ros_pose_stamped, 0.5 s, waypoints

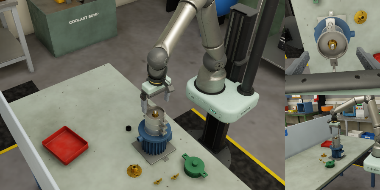R 496 65 274, 0 0 -100, 100 -6 0, 106. Base. Camera 1121 710 1117, -49 -57 -66, -76 65 1
pose: {position: {x: 0.4956, y: 0.0647, z: 0.2744}, orientation: {x: 0.729, y: 0.685, z: -0.003, w: 0.000}}
gripper: {position: 0.1060}
base: {forward: 0.0000, left: 0.0000, turn_left: 0.000}

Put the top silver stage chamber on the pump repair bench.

pose: {position: {x: 0.4959, y: 0.0661, z: 0.2177}, orientation: {x: 0.729, y: 0.685, z: -0.001, w: 0.000}}
base: {forward: 0.0000, left: -0.0001, turn_left: 0.000}
